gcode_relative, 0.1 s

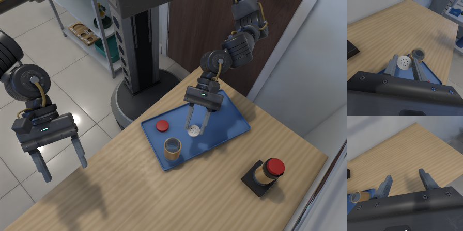R 534 -543 221, 75 -13 -64, -17 -98 0, 72. L 582 -186 127, 50 -65 -57, -80 -61 0, 38. Base. Camera 795 -454 776, -38 32 -87, 57 82 5

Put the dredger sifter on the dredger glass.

T2 G91 G1 X-6.8 Y-7.2 Z2.3 A0.1 B0.2 C-1.4 S22.6
